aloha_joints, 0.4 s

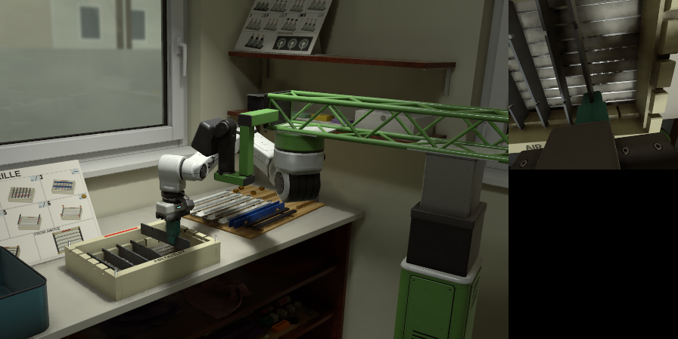R joints 37 99 -91 141 95 -82 111, 663 154 78, 0 0 -100, -12 -99 0, 3. Torso joints 265. Base. Camera -322 1280 678, 51 -82 -25, -84 -54 3
[0.637, 1.731, -1.590, 2.468, 1.661, -1.433, 1.939, 0.03, 0.265, 0.000, 0.000, 0.000]

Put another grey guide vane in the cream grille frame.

[0.623, 1.714, -1.622, 2.465, 1.627, -1.425, 2.031, 0.00, 0.265, 0.000, 0.000, 0.000]
